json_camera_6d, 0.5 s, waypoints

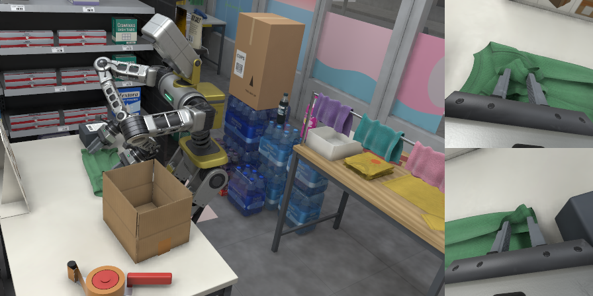R -597 9 1848, -71 70 -1, -46 -46 76, 32. L -458 114 1671, -78 62 -10, -46 -46 76, 32. Base. Camera 956, 12 -88 -46
{"right": {"position": [-0.597, 0.009, 1.848], "rotation": [-0.530, -0.548, -0.647, -0.458, -0.457, 0.763], "gripper": 0.032}, "left": {"position": [-0.458, 0.114, 1.671], "rotation": [-0.431, -0.638, -0.638, -0.458, -0.455, 0.764], "gripper": 0.032}, "base": [0.000, 0.000, 0.000]}

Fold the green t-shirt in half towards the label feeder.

{"right": {"position": [-0.577, -0.026, 1.823], "rotation": [-0.689, -0.359, -0.630, -0.459, -0.457, 0.762], "gripper": 0.032}, "left": {"position": [-0.433, 0.082, 1.649], "rotation": [-0.622, -0.447, -0.643, -0.466, -0.449, 0.763], "gripper": 0.032}, "base": [0.000, 0.000, 0.000]}
